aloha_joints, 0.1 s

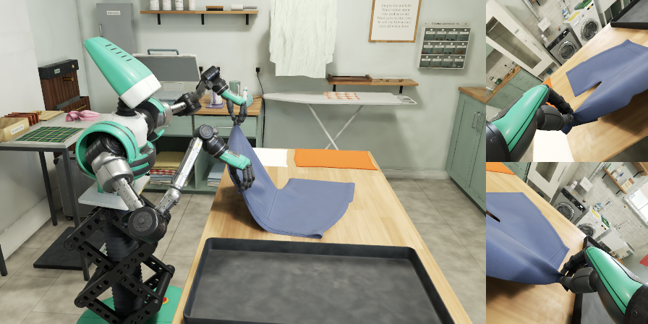R joints 49 37 -23 128 35 -107 39, 493 -181 309, 11 0 -99, 99 0 11, 1, tips 16 41 125, 22 58 126, 5 57 126, -13 51 121, -28 53 109. L joints 89 67 -45 127 78 -96 48, 438 221 415, 5 -1 -100, -99 9 -5, 0, tips 14 -42 125, 20 -56 127, 5 -54 126, -13 -47 121, -28 -48 109. Torso joints 239. Base. Camera 595 -1417 879, -8 93 -37, 100 8 0
[1.545, 1.177, -0.777, 2.216, 1.360, -1.684, 0.832, 0.00, 0.014, -0.042, 0.125, 0.020, -0.056, 0.127, 0.005, -0.054, 0.126, -0.013, -0.047, 0.121, -0.028, -0.048, 0.109, 0.861, 0.646, -0.394, 2.228, 0.607, -1.862, 0.686, 0.02, 0.016, 0.041, 0.125, 0.022, 0.058, 0.126, 0.005, 0.057, 0.126, -0.013, 0.051, 0.121, -0.028, 0.053, 0.109, 0.239, 0.000, 0.000, 0.000]

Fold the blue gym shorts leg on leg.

[1.613, 1.117, -0.778, 2.148, 1.392, -1.764, 0.815, 0.00, 0.019, -0.077, 0.107, 0.020, -0.033, 0.117, 0.005, -0.043, 0.121, -0.013, -0.047, 0.121, -0.028, -0.049, 0.109, 0.925, 0.666, -0.423, 2.202, 0.665, -1.881, 0.712, 0.00, 0.019, 0.075, 0.108, 0.020, 0.040, 0.118, 0.005, 0.047, 0.121, -0.012, 0.051, 0.121, -0.028, 0.053, 0.109, 0.239, 0.000, 0.000, 0.000]
